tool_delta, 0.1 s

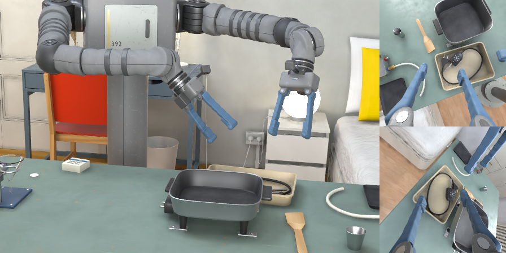R 102 475 1658, 68 72 -15, 46 -57 -68, 95. L 282 450 1584, -19 89 -42, -78 12 61, 84. Camera 633, 1 27 96, 100 -3 0

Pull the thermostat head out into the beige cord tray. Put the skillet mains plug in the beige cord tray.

done
